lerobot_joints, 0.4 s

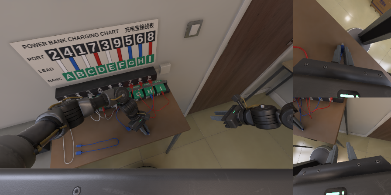R joints 60 77 -99 121 -21 -17 71, 421 -350 163, 43 40 -81, 68 -73 0, 27. L joints 46 11 -76 68 -70 -6 5, 387 1 18, -35 -45 -82, -78 62 0, 11. Torso joints 938. Base. Head 0 56. Camera 121 0 771, 56 0 -83, 0 -100 0
{"right_j1.pos": 59.6, "right_j2.pos": 76.9, "right_j3.pos": -99.0, "right_j4.pos": 121.2, "right_j5.pos": -21.1, "right_j6.pos": -16.9, "right_j7.pos": 70.7, "right_grip.pos": 25, "left_j1.pos": 46.2, "left_j2.pos": 11.2, "left_j3.pos": -75.7, "left_j4.pos": 67.6, "left_j5.pos": -70.0, "left_j6.pos": -5.6, "left_j7.pos": 5.0, "left_grip.pos": 10, "t1.pos": 937.5, "forward.pos": 0.0, "left.pos": 0.0, "turn_left.pos": 0.0, "pan.pos": 0.1, "tilt.pos": 56.0}

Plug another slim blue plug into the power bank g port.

{"right_j1.pos": 59.6, "right_j2.pos": 76.9, "right_j3.pos": -99.0, "right_j4.pos": 121.2, "right_j5.pos": -21.1, "right_j6.pos": -16.8, "right_j7.pos": 70.7, "right_grip.pos": 25, "left_j1.pos": 43.4, "left_j2.pos": 17.0, "left_j3.pos": -69.3, "left_j4.pos": 83.9, "left_j5.pos": -70.0, "left_j6.pos": -12.7, "left_j7.pos": 22.8, "left_grip.pos": 0, "t1.pos": 937.5, "forward.pos": 0.0, "left.pos": 0.0, "turn_left.pos": 0.0, "pan.pos": 0.1, "tilt.pos": 56.0}
